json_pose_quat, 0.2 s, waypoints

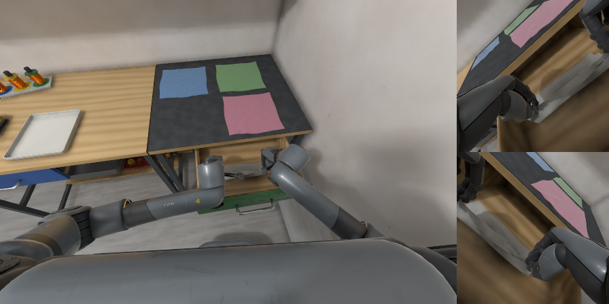R 455 -181 739, -9 -3 -100, 97 20 -9, 0, tips 17 39 121, 23 47 124, 6 46 123, -14 43 56. L 429 21 740, -7 -1 -100, -100 -4 7, 0, tips 17 -46 123, 25 -60 124, 6 -56 124, -14 -43 56. Base. Head -3 57. Camera 120 -4 1390, 54 -3 -84, -5 -100 0
{"right": {"position": [0.455, -0.181, 0.739], "rotation": [0.026, -0.630, -0.775, 0.038], "gripper": 0.000, "thumb": [0.017, 0.039, 0.121], "index": [0.023, 0.047, 0.124], "middle": [0.006, 0.046, 0.123], "ring": [-0.014, 0.043, 0.056]}, "left": {"position": [0.429, 0.021, 0.740], "rotation": [0.026, 0.721, -0.692, -0.023], "gripper": 0.000, "thumb": [0.017, -0.046, 0.123], "index": [0.025, -0.060, 0.124], "middle": [0.006, -0.056, 0.124], "ring": [-0.014, -0.043, 0.056]}, "base": [0.000, 0.000, 0.000], "head": [-0.051, 1.000]}

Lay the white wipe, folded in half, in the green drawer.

{"right": {"position": [0.435, -0.184, 0.719], "rotation": [0.058, -0.630, -0.770, 0.079], "thumb": [0.020, 0.061, 0.111], "index": [0.022, 0.032, 0.117], "middle": [0.006, 0.036, 0.116], "ring": [-0.013, 0.042, 0.057]}, "left": {"position": [0.410, 0.019, 0.719], "rotation": [0.067, 0.719, -0.690, -0.061], "thumb": [0.021, -0.073, 0.108], "index": [0.024, -0.047, 0.119], "middle": [0.006, -0.043, 0.117], "ring": [-0.013, -0.042, 0.056]}}
